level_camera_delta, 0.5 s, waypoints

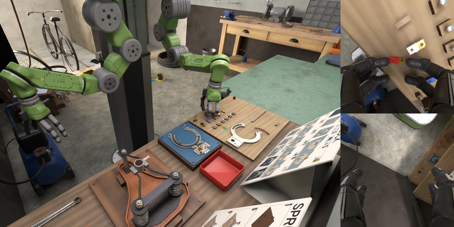R -502 520 584, 0 100 0, 96 0 -28, 126, tips 18 -74 147, 18 74 147, -18 74 147, -18 -74 147. L 196 553 785, -9 100 -2, 15 0 -99, 27, tips 18 22 130, 18 -21 130, -18 -22 131, -18 22 131. Base. Camera 1365, 1 58 82, 100 -1 0

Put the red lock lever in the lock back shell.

R500500500 L500500500500500500479t500497499i500503499m500504499r500496499 B500500500
